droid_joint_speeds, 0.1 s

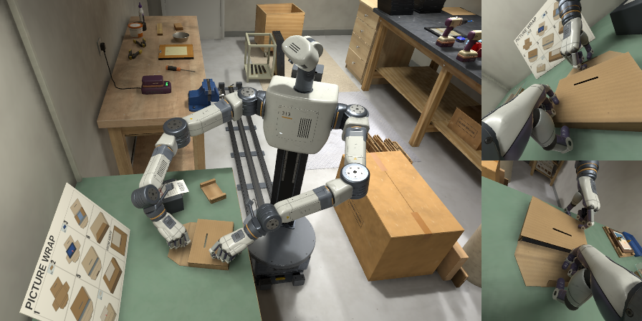R joints 79 45 -85 52 121 -71 -76, 648 -329 882, 0 -2 -100, 25 97 -2, 10, tips 17 31 105, 17 67 110, 6 44 74, -10 40 66, -21 39 60. L joints 84 5 -101 63 79 -27 13, 667 -143 895, 15 -20 -97, -59 77 -25, 31, tips 16 -16 107, 16 -79 107, 6 -44 74, -10 -41 66, -21 -39 60. Torso joints 666. Camera 1313 50 1900, -75 -17 -64, -26 97 4

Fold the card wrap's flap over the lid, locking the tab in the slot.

[-0.19, 0.02, 0.23, -0.16, 0.27, -0.03, -0.31, 0.89, 0.000, 0.000, 0.000, 0.009, -0.012, -0.009, 0.000, 0.000, 0.000, 0.000, 0.000, 0.000, 0.000, 0.000, 0.000, 0.00, 0.00, 0.00, 0.00, 0.00, 0.00, -0.01, 0.66, 0.000, 0.000, 0.000, 0.000, 0.000, 0.000, 0.000, 0.000, 0.000, 0.000, 0.000, 0.000, 0.000, 0.000, 0.000, 0.001]
